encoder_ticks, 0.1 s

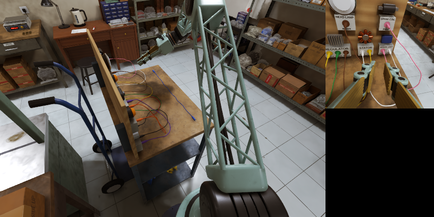R joints 25 60 69 59 76 53, 1001 -142 1032, 24 81 -53, 96 -29 0, 24. Torso joints 155. Camera 51 173 1585, 61 -31 -72, -46 -89 0
2333,2730,2829,2725,2916,2652,24,155

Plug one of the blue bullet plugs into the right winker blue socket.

2353,2679,2902,2747,2826,2677,24,155
